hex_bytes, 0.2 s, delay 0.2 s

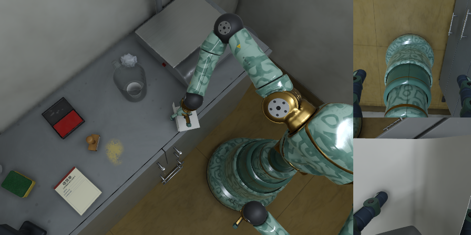R 12 998 313, -28 96 -8, -92 -29 -27, 42, tips 0 -29 96, 0 24 97. L 231 989 -32, 0 100 0, -69 0 72, 83, tips 0 50 96, 0 -49 97. Camera 1015, 0 95 30, 100 0 0

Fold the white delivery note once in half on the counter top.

7FD7D57E56B5801800ADE80083D8008007DD801800800800800800800000800800800800800800
